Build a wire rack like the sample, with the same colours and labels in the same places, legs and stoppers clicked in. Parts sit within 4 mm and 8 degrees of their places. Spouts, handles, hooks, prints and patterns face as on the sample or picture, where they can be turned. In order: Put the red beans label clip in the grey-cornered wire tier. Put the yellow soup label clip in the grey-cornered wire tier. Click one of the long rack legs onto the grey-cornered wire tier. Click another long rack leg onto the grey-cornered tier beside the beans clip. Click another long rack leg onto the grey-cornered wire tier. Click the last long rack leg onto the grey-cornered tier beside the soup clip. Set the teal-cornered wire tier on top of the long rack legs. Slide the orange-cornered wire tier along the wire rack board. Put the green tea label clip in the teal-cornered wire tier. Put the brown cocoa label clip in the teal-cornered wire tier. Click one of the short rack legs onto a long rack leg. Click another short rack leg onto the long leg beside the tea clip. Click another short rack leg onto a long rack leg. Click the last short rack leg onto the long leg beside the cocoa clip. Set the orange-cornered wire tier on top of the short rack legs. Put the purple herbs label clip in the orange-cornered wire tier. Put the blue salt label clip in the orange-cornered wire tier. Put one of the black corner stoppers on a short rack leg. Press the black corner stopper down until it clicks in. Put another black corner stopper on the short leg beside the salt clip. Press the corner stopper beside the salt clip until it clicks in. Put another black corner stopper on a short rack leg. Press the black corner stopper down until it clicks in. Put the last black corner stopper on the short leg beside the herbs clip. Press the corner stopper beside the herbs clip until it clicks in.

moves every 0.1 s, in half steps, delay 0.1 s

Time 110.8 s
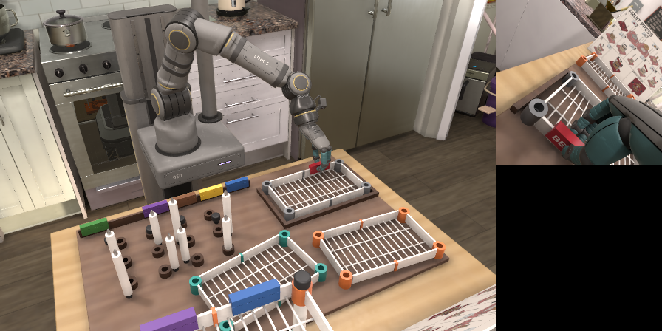C535 R543655469503600500540499408009t513526605i520548606m505548605e459575506

Rt500513496m500495498
R499500498t500506499i500496499m500498500
R499498498t500499500i500501500m499500500
Rm500501500
R500494500t500499500i499502500m500502500
R500480500t500498500i500502500m500502500
R496462498t500497500i500503500m500503500
R481444493t500492500i500511500m500510500
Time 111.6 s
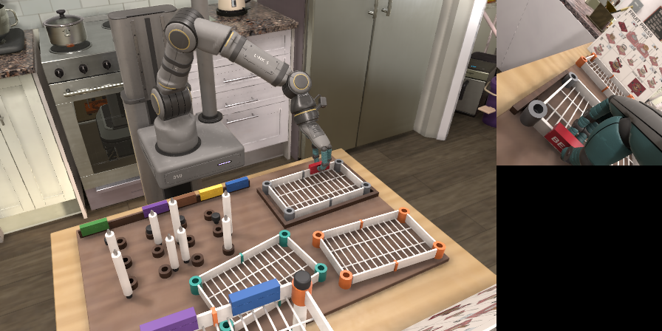C535 R543653469503600500540499408013t512525605i520550606m504550605e458574506

R459434488t500492500i500512500m501511500
R427436478t500495500
R398444470
R377456462499500503500
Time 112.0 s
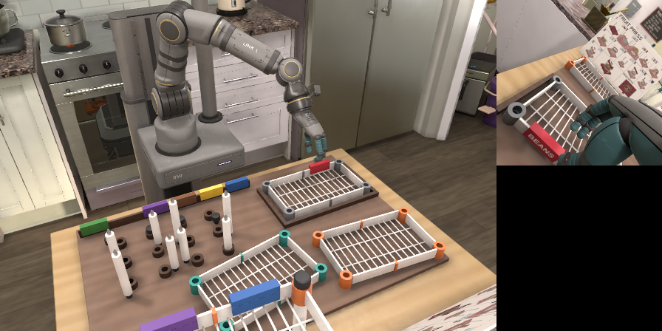C535 R534642466503600500540499408031t512517605i520562606m505561605e450569515

R366466460
R362474457
R360482458499500503500
R360488458
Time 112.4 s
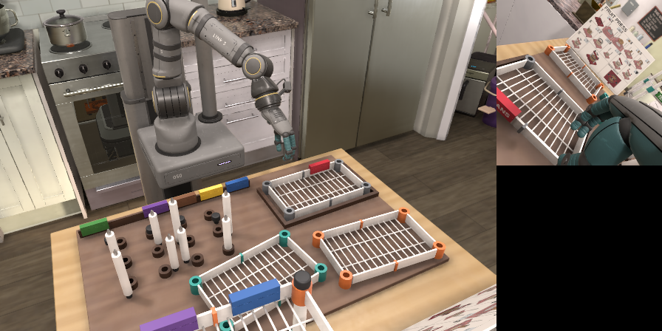C535 R512638460502600500540499408032t512517605i520562606m505561605e442567532

R360496458500500504500
R360506458
R362514457
R367528458
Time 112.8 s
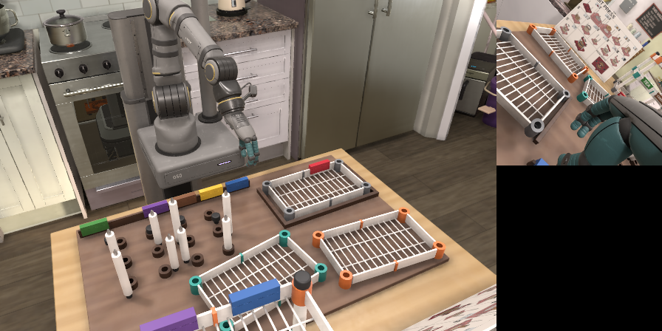C535 R493638454501600500540499408032t512517605i520562606m505561605e439568539

R377538462
R406546472
R436548481499500503500
R468536490
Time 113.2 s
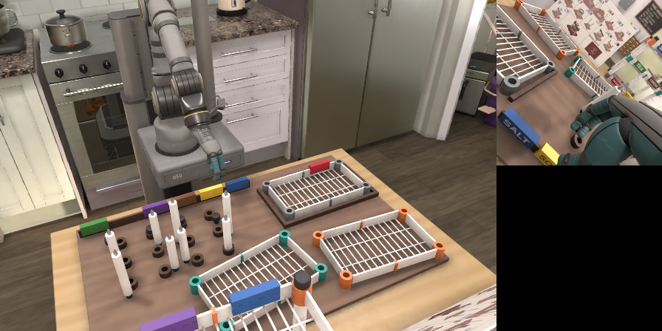C535 R473645448501600500540500408032t512517605i520562606m505561605e435568538

hold
hold
hold
hold
hold
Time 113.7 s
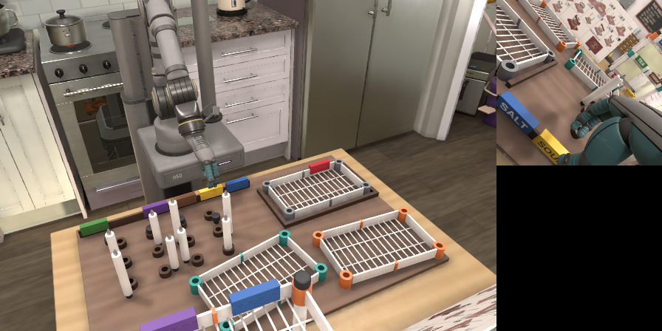C535 R471647447500600500540500408032t512517605i520562606m505561605e435567537

hold
R501500497
hold
R503500498
R502500499
hold
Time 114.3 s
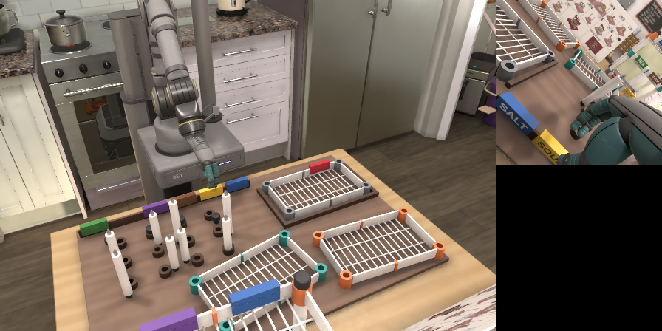C535 R472647447500600500540500408032t512517605i520562606m505561605e435567537

hold
R500516500500498500500t500504500i500495500m500497500
R500532500t500507500i500493500m500495500
R500546500i500493500m500495500
R499548498t500506500i500493500m500495500
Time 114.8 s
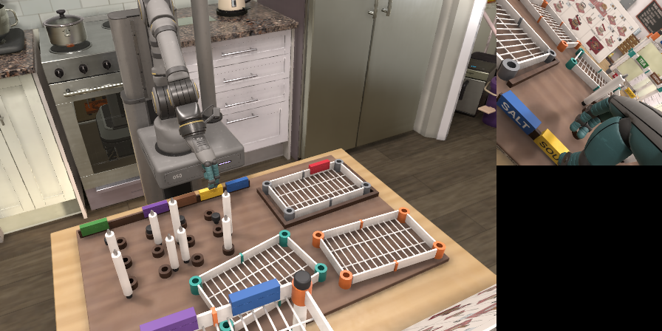C535 R472649447500600500541500409026t512520605i520558606m505559605e435567536

R499536498t500505500i500493500m500495500
Rt500505500i500493499m500494500
R500510500t500505500i500492499m500494500
Rm500494500
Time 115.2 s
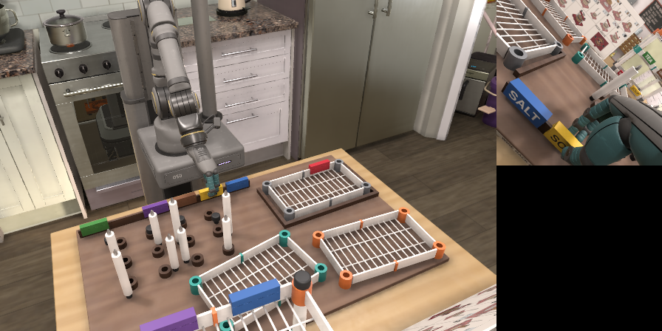C535 R472655447500600500541500409012t512527605i520550606m505553606e436567532

Rt500500499i500499500m500494500
Rt501504499i499497499m500499499
Rt501510497i499495498m500498498
Rt501515496i499493497m500496497
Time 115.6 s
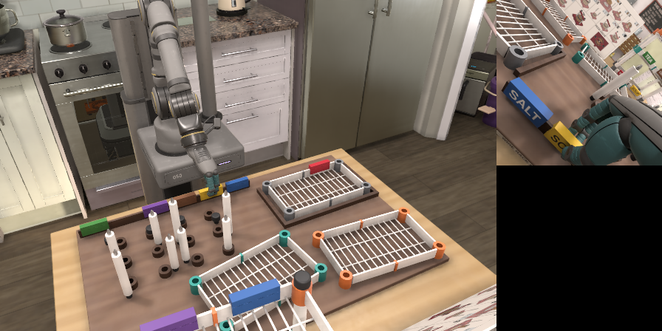C535 R472656447500600500541500409009t512527605i520548606m506549606e436567532

Rt501515495i499492497m499495497
hold
R499490498
R499470498
R507446500
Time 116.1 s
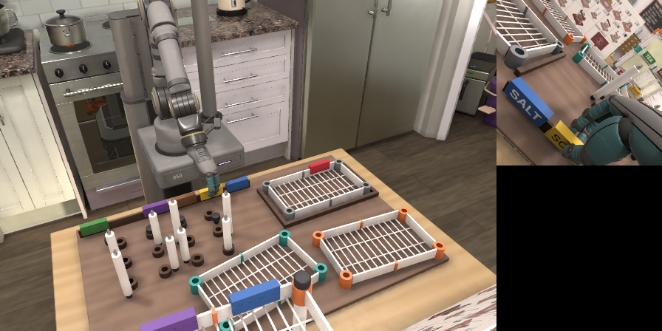C535 R472656447500600500541500409007t512529604i521548606m505549605e436567532

R518428503
R546426509
R579432516
R610446525
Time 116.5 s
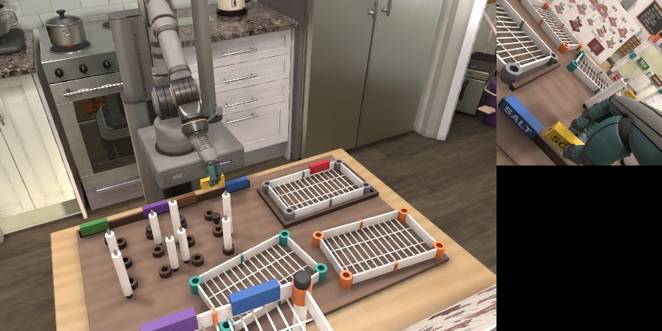C535 R476645448500600500541500409007t512529604i521548606m505549605e436568538

R631464528
R641482532
R643500532
R641518532
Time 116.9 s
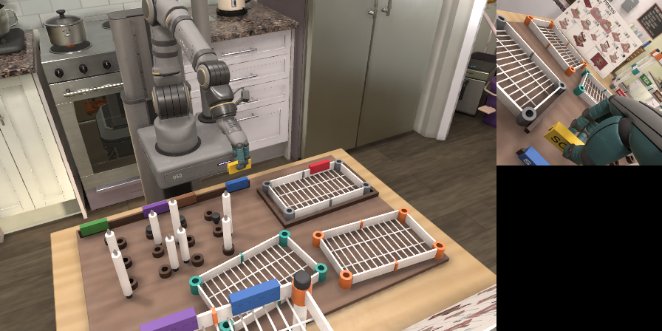C535 R493639452499600500541500409007t512529604i521548606m505549605e439567537

R632536530
R609548523
R576554516t503513496i497491497m500494498
R540546508
